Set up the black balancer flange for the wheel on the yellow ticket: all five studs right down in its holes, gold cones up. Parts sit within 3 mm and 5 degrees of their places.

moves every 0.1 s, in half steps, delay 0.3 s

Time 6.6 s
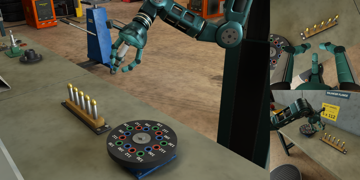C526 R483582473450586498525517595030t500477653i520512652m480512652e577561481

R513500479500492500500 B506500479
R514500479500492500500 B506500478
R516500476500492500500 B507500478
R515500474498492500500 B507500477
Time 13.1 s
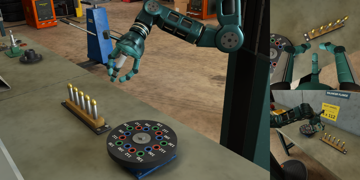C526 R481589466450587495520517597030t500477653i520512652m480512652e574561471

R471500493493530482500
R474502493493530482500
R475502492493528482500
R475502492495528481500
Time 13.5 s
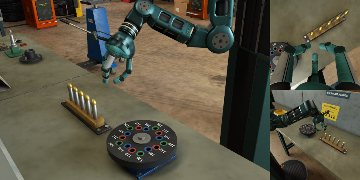C526 R475589464461592500539517590030t500477653i520512652m480512652e566562474

R474502493495528481500
R474504493495528481500
R475506495493528482500
R475508495493530482500
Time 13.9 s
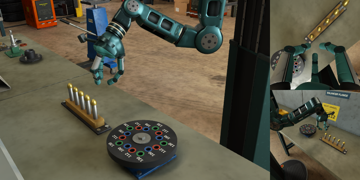C526 R470590463474597503559514579030t500477653i520512652m480512652e556562474

R474512493495530481500
R475516492496528483500
R481520495497522487500
R487522497497516490500
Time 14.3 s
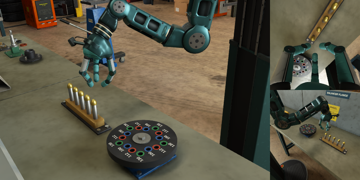C526 R465591462488599502576508564030t500477653i520512652m480512652e546561474

R494516499
hold
R500502500
hold
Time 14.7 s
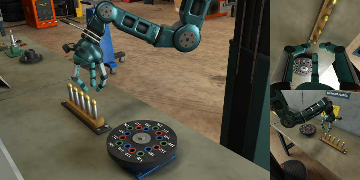C526 R461594461498600501586501551030t500477653i520512652m480512652e538559473

hold
hold
R500522500
R498544501
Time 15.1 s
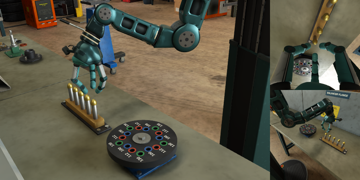C526 R460596460500600500587500550030t500477653i520512652m480512652e538559473

R500560500
R500560500
R500554500
R500540500
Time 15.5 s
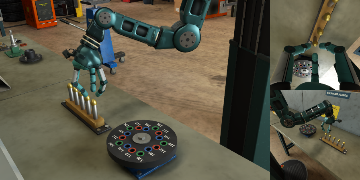C526 R460601460500600500587500550030t500477653i520512652m480512652e539559473

R500524500
R500510500
R500504500
hold
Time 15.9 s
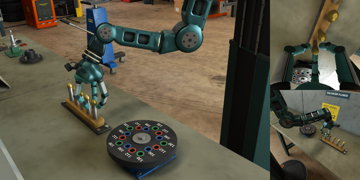C526 R460611461500600500587500550030t500477653i520512652m480512652e541560473

hold
hold
Rt500505500i496498500m504498500
hold
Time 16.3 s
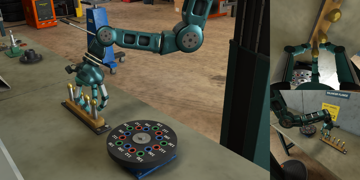C526 R460613460500600500587500550030t500477653i520512652m480512652e541560473

Rt500506500i496498500m504498500
Rt500505500i496498500m504498500
Rt500505500i496498500m504498500
Rt500505500i496498500m504498500
Ri496497500m504498500
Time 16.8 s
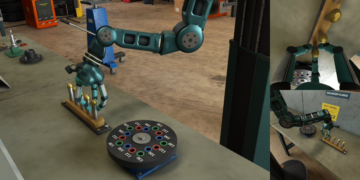C526 R460613460500600500587500550022t500482653i517510652m483510652e541560473

Rt500502499i499499499m501499499
Rt500513493i484491491m516491491
Rt500524485i471483478m529483478
Rt500531478i463479467m537479467
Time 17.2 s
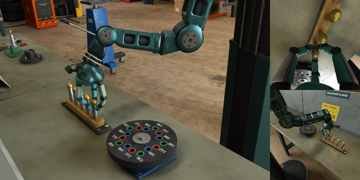C526 R460613460500600500587500550014t500486653i514508653m486508653e541560473

hold
Rt500529480
Rm535480469
hold
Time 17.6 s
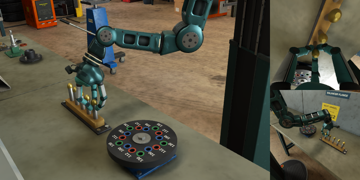C526 R460613460500600500587500550010t500488652i512507652m487507652e541560473

hold
R500474500
R502448499
R506430492500498500500
R517426483500492500500
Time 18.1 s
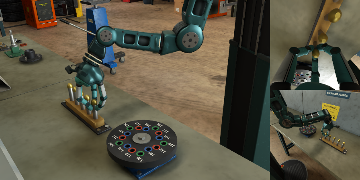C526 R460613460500600500587500550010t500489651i512507652m487507652e541560473

R535432463500484500500
R552446444499476498500
R565466431500472497500
R569478424502468499500
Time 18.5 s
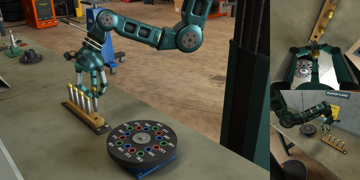C526 R462599458499600500585501553010t500489651i512507652m487507652e541560473

R569490424500466500500
R568494425499466498500
R568500428499466498500
R566500427499466498500
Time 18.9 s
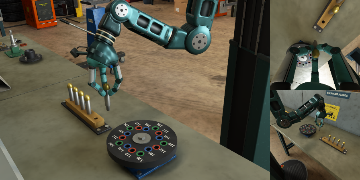C526 R476592443499600501572500570010t500489651i512507652m487507652e546561471

R568500425499468498500
R569500424499468498500
R569500424499472498500
R565502428499476498500
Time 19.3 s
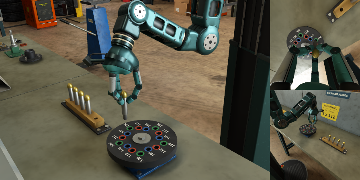C526 R490592428500600500552500585010t500489651i512507652m487507652e552561470

R555510438497482500500
R546520452497490500500
R528528471500496500500
R513530487t500528481i464480468m536480469
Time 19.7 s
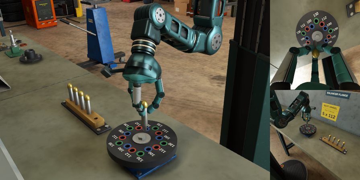C526 R503592414500600501536499593010t500489651i512507652m487507652e555562469

R502522496
R500510500
hold
hold
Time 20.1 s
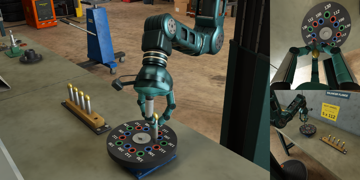C526 R509598407500600501532499595010t500489651i512507652m487507652e557562470

hold
R502500499i464480467m536480468
R503504495503500500500
R504506492
R502508496503500500500
R500508500
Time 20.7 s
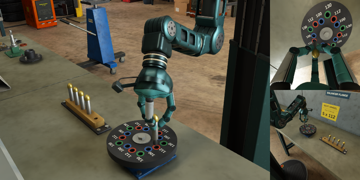C526 R509599407500600500532500595010t500489651i512507652m487507652e557562470

R500510500i464481467m536480468
R500510500i464481467m536480468
R500510500i464481467m536480468
R501510502i464481467m536480468
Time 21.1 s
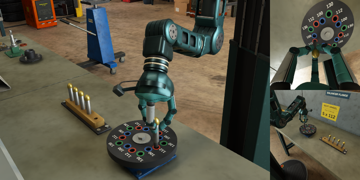C526 R510601406500600502532498595010t500489651i512507652m487507652e557562469

R501512502i464481467m536480468
R501512502i464481467m536481468
R500512503i464481467m536481468
R500514503i464481467m536481468
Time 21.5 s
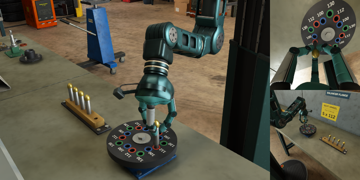C526 R510602406500600502532498595010t500489651i512507651m487507651e557562470

R501514502i464481467m536481468
R501514502i464481467m536481468
R501514502i464481467m536481468
R500514503i464481467m536481468
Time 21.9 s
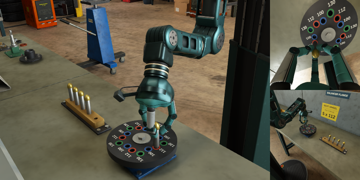C526 R510604406500600502532498595010t500489651i512507651m487507651e557562470

R500518503i464481468m536481469
R503522503i464481468m536481469
R503526503t500529480i465480469
R501528504
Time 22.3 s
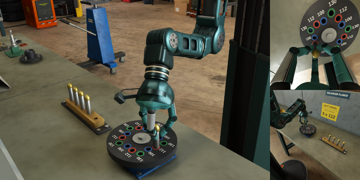C526 R510606406499600501532499595010t500489651i512507651m487507651e558562471

hold
hold
R501518502t500518489i477487484m523487484
R500510500t500503498i495497498m505497498
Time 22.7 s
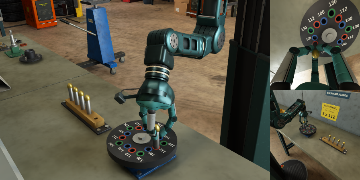C526 R510606406499600501532500595010t500489651i512507651m487507651e558562471

R498504501t500499500i500500501m500500501
R498502501t500499500i501500500m499500500
R500502500t500499500i501501500m499500500
Rt500498500i501501499m499501499
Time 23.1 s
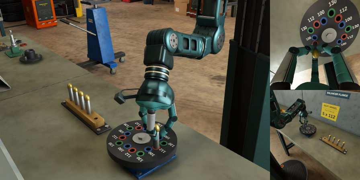C526 R510606406499600502532499595012t500488651i513507652m486508651e558562471

Rt500492500i506503500m495503500
Rt500490500i507504500m493504500
Rt500493501i505503501m495503501
R500496500m498501501
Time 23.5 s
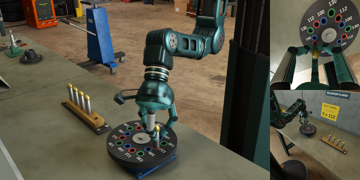C526 R510606406500600502532498595017t500485651i515509652m485509652e558562470

R500474500
R498450501
R492442506500502500500
R486448517500506500500
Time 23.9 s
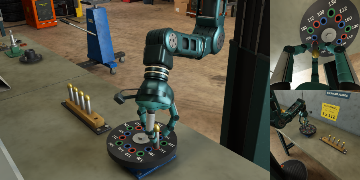C526 R510606406500600502532498595031t500477652i521512652m479512652e558562470

R465464537500512500500
R448480559500516500500
R435494575500522500500
R427502581500526500500
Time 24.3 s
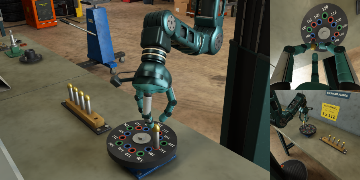C526 R508594408499600502534499594031t500477652i521512653m479512653e556562469

R426506583500530500500
R426506583500532500500
R427506584500532500500
R425506585501532502500
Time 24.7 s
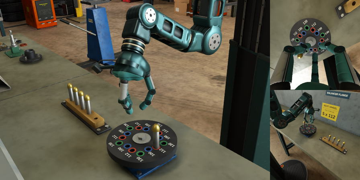C526 R496593422500600501547499588031t500477652i521512653m479512653e554562470

R424506584501532502500
R426506583501530502500
R426504583500530503500
R427506584500528503500
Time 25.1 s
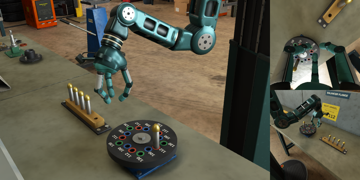C526 R478594442501600500569499573031t500477652i521512653m479512653e550561471

R430510579500524500500
R437518571500520500500
R451532554501514502500
R468546537
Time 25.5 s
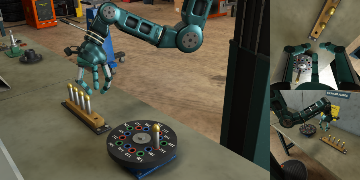C526 R464595457500600500581500559031t500477652i521512653m479512653e541560473

R484556518501502502500
R497562505
R502552499
R502538499
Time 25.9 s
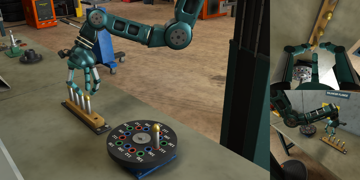C526 R453603470500600500587500550031t500477652i521512653m479512653e533558475

R500520500
hold
hold
hold
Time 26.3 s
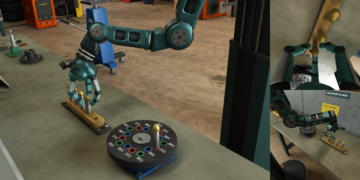C526 R453613470500600500587500550031t500477652i521512653m479512653e534558476

Rt500505500i495497500m505497500
hold
Rt500505500m505497500
Rt500505500i495497500m505497500
Rt500505500i495497500m505497500
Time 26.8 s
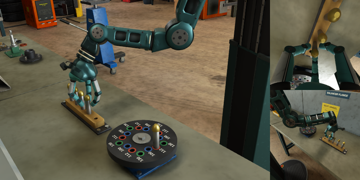C526 R453613470500600500587500550029t500478652i520512653m480511653e535558476

Rt500505500i495497500m505497500
Rt500499500i495497500m501499500
Rt500512494i485491491m516491491
Rt500524486i472484478m529483478
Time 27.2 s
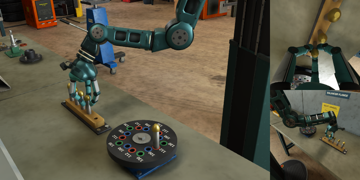C526 R453613470500600500587500550016t500484653i514508653m486508653e535558476

Rt500526484i470483475m532482474
R500486500t500523486i474485479m528483478
R500460500
R503438495
R508424485500496500500t500524485i473484478m530482476
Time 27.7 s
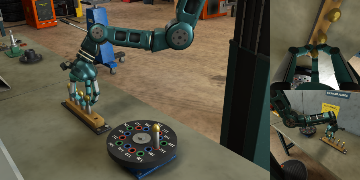C526 R453614470500600500587500550011t500486652i511506652m488507653e535558476

R520426465500490500500t500526483i470482474m533481472
R535438439500486500500t500529480i467481470m535479468
R548458421500482497500t500530479i466480468m537478466
R554472411499478498500m536478466
